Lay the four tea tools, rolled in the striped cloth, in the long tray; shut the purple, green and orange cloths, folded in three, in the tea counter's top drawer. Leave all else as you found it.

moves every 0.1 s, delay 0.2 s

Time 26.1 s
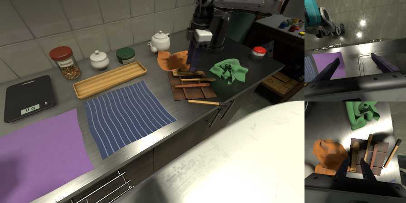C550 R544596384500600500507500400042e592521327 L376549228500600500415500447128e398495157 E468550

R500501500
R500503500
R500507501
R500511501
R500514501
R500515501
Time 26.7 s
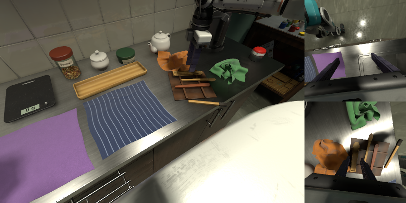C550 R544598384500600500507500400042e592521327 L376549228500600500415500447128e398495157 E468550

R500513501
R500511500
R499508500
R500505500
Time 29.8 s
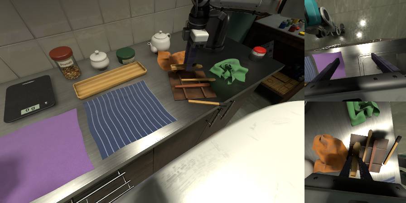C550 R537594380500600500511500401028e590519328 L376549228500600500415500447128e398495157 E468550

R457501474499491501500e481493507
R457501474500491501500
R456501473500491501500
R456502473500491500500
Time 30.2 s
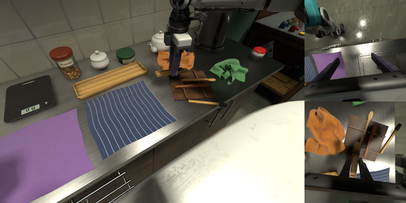C550 R515594368500600500526500404028e581516331 L376550228500600500415500447128e398495157 E468550

R456502474499492500500
R456501474499492501500e468494506
R456501474500491501500e467493504
R457501473500491501500e465495503
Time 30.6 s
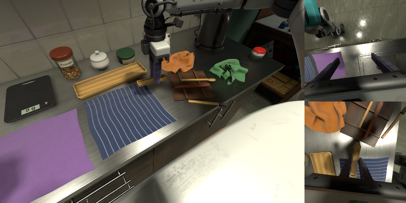C550 R498595358501600500537499407028e568514334 L376550228500600500415500447128e398495157 E468550

R457502474500491501500
R461505477500492500500
R466509480500493500500
R475515484
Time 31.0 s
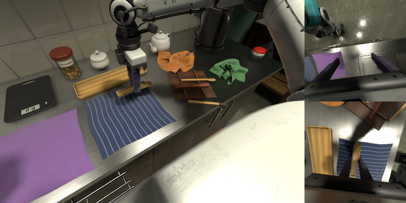C550 R480596347501600500549500413028e552512335 L376550228500600500415500447128e398495157 E468550

R483519490500499501500
R489520494
R493518496
R496513497
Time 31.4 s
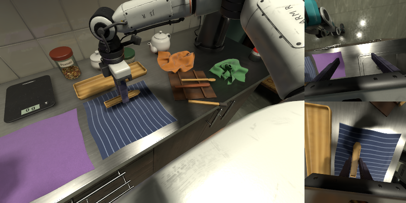C550 R471605341500600500552500415028e543516336 L376550228500600500415500447128e398495157 E468550

R498508498
R499504500
hold
R500500500
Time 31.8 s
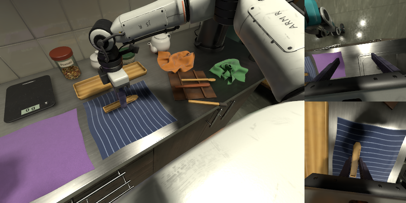C550 R470608341500600500552500415028e542518336 L376550228500600500415500447128e398495157 E468550

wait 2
R500501500
R500502500
R500503500
R500503500
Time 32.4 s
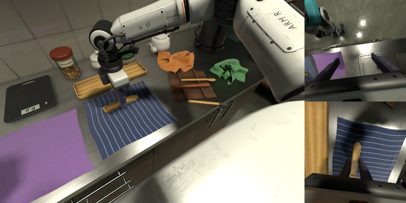C550 R470608341500600500552500415028e542518336 L376550228500600500415500447128e398495157 E468550

R500504500
R500504500
R500505500
R500500500
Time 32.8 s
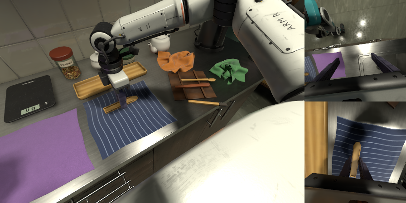C550 R470609341500600500552500415028e541519336 L376550228500600500415500447128e398495158 E468550

hold
hold
hold
hold
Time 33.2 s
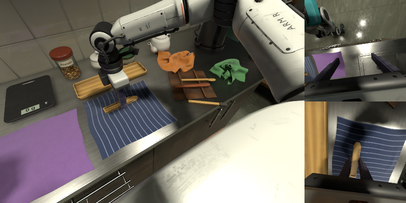C550 R470609341500600500552500415028e541519336 L376550228500600500415500447128e398495157 E468550

hold
R500500500500499500510
hold
R500499500
hold
R500499500
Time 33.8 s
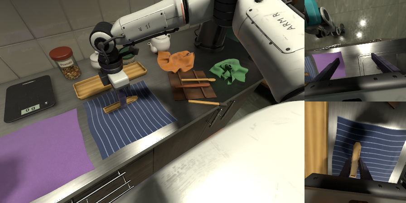C550 R470609341500600500553500415038e542519336 L376550228500600500415500447128e398495157 E468550

hold
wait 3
R500497500
R500493500
R501487501
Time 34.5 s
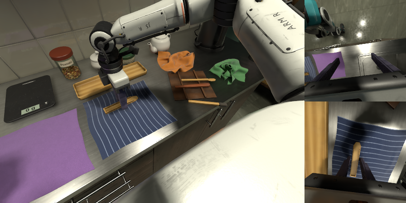C550 R470608341500600500553500415038e542519336 L376550228500600500415500447128e398495157 E468550

R503481502
R508478504500501500500
R515478506500502500500
R527484510500505500500
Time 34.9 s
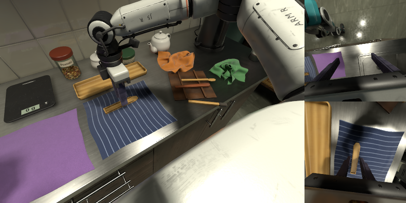C550 R472601342500600500552500415038e545515336 L376550228500600500415500447128e398495157 E468550

R538491515500508500500
R545496518499509500500
R547497518499509500500e542499496
R547497518500509499500
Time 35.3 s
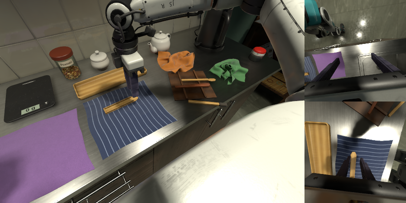C550 R487596348499600500543500410038e560514336 L376550228500600500415500447128e398495157 E468550

R547497518500510499500
R548498518500510499500
R548498519500509499500
R548497519500509499500
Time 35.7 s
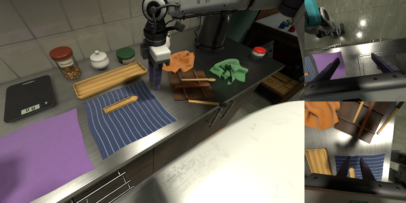C550 R508594355499600500530500405038e579515332 L376550228500600500415500447128e398495157 E468550

R548497519500509499500e533507486
R547498518500509500500e530506485
R547498518500510500500
R547498518500510499500
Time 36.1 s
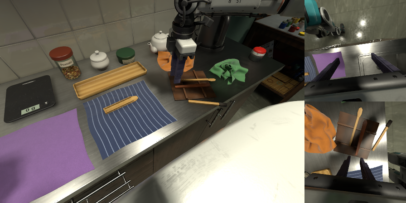C550 R531593364499600500515500401038e594519326 L376550228500600500415500447128e398495157 E468550

R545499517500509499500
R536504515500507499500
R527510512500504499500
R516515507500502499500
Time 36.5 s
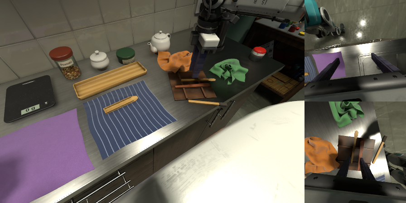C550 R548593371499600500503500400038e603524320 L376550228500600500415500447128e398495157 E468550

R508516504
R503512503
R502507501
R501503500
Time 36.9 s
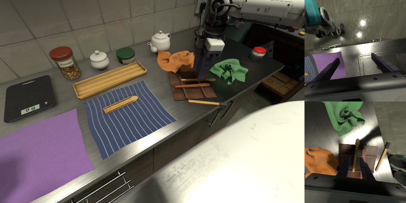C550 R553599373500600499501499400038e604526319 L376550228500600500415500447128e398495157 E468550

R500501500
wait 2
R500501500500500500495
R500502500
R500504500
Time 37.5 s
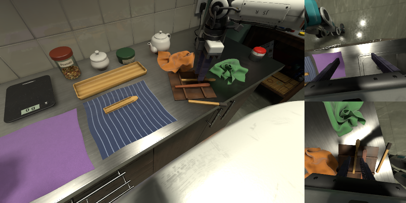C550 R553600373500600500501500400038e604526319 L376550228500600500415500447128e398495157 E468550

R500505500
R500507500500500500495
R500508500
R500508500500500500497
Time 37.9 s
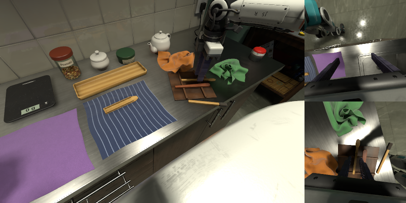C550 R553603373500600500501500400029e604527319 L376550228500600500415500447128e398495157 E468550

R500506500
R500504500
R500503500
hold
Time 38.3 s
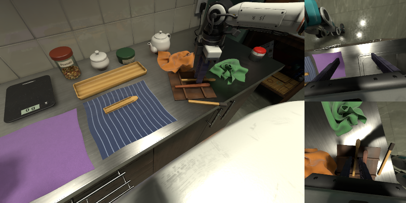C550 R553605373500600499501499400026e604527320 L376550228500600500415500447128e398495157 E468550

hold
R500500500500500500495
hold
hold
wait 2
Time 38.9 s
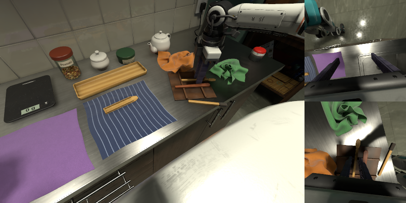C550 R553606373500600500501500400026e604527320 L376550228500600500415500447128e398495157 E468550

R500500500500500500495
hold
R500500500500500500495
hold
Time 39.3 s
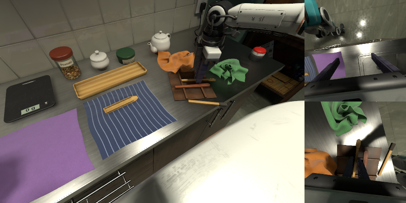C550 R553606373500600500501500400016e604527320 L376550228500600500415500447128e398495157 E468550

R500500500500500500497
hold
R500500500500500500497
hold
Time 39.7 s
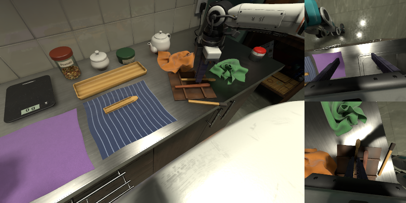C550 R553606373500600500501500400009e604527320 L376550228500600500415500447128e398495157 E468550

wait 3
R500497500
R500493500
R499487500
R497482498
R490480496500499500500
R483481493500497500500
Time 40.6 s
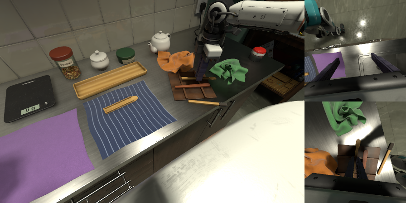C550 R552602373500600500501500400009e604526319 L376550228500600500415500447128e398495157 E468550

R471487489500494500500
R460493485500492500500
R454498483500491500500e477487514
R453500482500490500500e473486515
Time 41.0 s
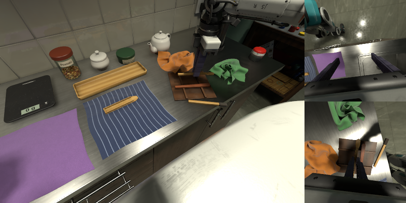C550 R543595369500600500508500400009e600523323 L376550228500600500415500447128e398495157 E468550

R453500482500490500500e471488515
R452500482499490501500e468491515
R452500482499490501500e465491514
R452500482500490501500
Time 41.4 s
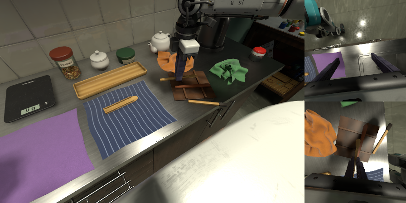C550 R522595361501600500523500403009e587518329 L376550228500600500415500447128e398495157 E468550

R452500482500490501500
R453500482500490500500
R452500482500490501500
R452501482500490501500e459495504
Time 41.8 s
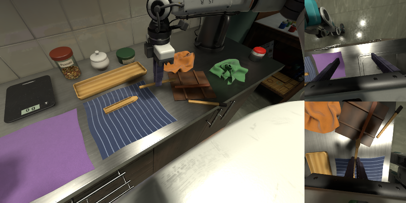C550 R501595354501600500537500407009e569515335 L376550228500600500415500447128e398495157 E468550

R456503483500491501500
R461505485500492500500
R471512488500495501500
R480518490500498501500
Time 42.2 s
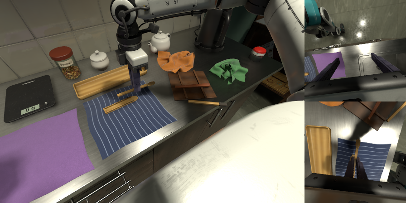C550 R479596345501600500551499414009e551514336 L376549228500600500415500447128e399495157 E468550

R488518493
R493516496
R496512498
R499508499
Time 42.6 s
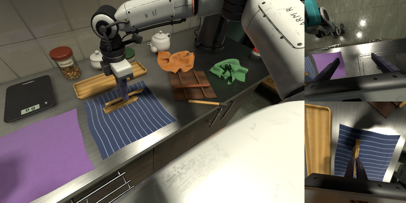C550 R473602342500600500553499415009e545518336 L376549228500600500415500447128e398495157 E468550

R500504500
R500502500
hold
R500501500
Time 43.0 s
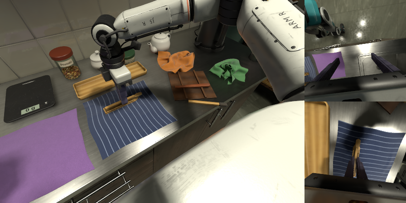C550 R472605342500600500553500415009e544519336 L376549228500600500415500447128e398495157 E468550

hold
hold
R500500500500500500519
hold
hold
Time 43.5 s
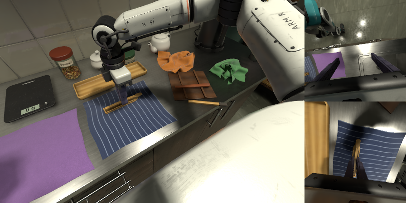C550 R472606342500600500553500415009e544519337 L376549228500600500415500447128e398495157 E468550

hold
hold
hold
R501497501500500500504
R501494501
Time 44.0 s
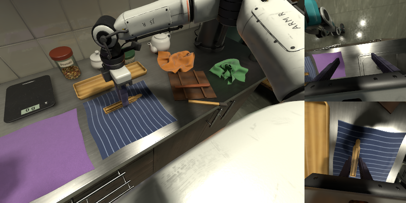C550 R472606342500600500553500415032e544519337 L376549228500600500415500447128e398495157 E468550

R501489501
R502484501
R506480501
R513480500500501500500
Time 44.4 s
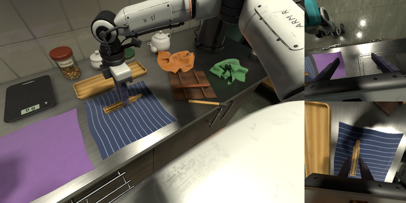C550 R473601342500600500553500415032e546517336 L376550228500600500415500447128e398495157 E468550

R526485500500506500500e526488498
R538491500500511500500
R546495500500512500500
R550498499500512499500
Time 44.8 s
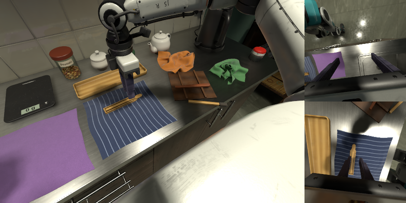C550 R483594342499600500545501411032e557512335 L376550228500600500415500447128e399495157 E468550

R551499499499513499500
R551499499499513499500
R552500499500513499500
R551499499500513499500e548509481
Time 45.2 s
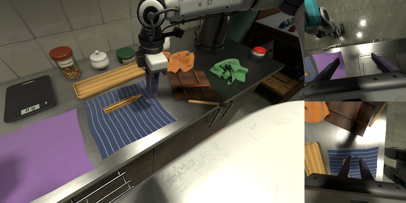C550 R505594342499600500527500404032e579514331 L376549228500600500415500447128e398495157 E468550

R551499499499513499500e546512478
R551499500499512499500e545518475
R552500499500512499500e543522471
R551500499500513499500
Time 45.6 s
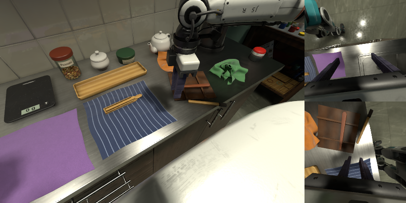C550 R528594341499600500508500400032e601521321 L376550228500600500415500447128e398495157 E468550

R547501499500513499500
R542504500500511499500
R532511501500507498500
R520516501
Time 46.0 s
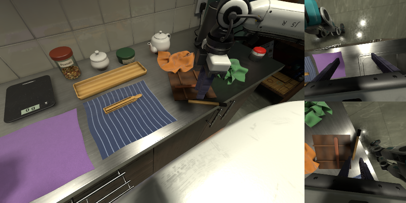C550 R548594340499600500490500401032e616534307 L376550228500600500415500447128e398495157 E468550

R511516501
R506514501
R503510501500500500500
R502506500
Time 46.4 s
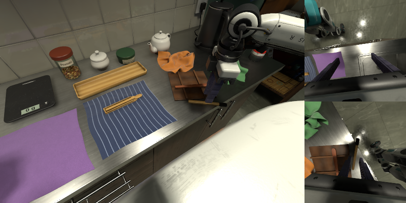C550 R554601341500600500487500401032e619538303 L376550228500600500415500447128e398495157 E468550

hold
R500501500
hold
hold
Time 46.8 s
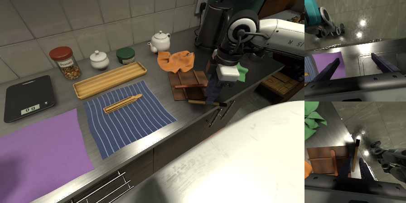C550 R555603341500600500487500401032e619538302 L376550228500600500415500447128e398495157 E468550

R500501500
R500502500
R500504501
R500505501
R500507500
R500508500
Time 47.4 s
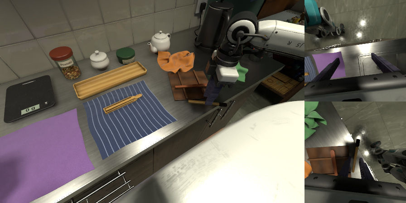C550 R555604341500600500487500401032e619538303 L376550228500600500415500447128e398495157 E468550

R500508501
R500507501
R500508501
R500509501
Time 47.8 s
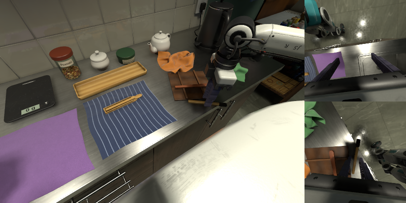C550 R555606342500600501487501401031e619538303 L376550228500600500415500447128e398495158 E468550

hold
hold
R500509501498500501495
hold
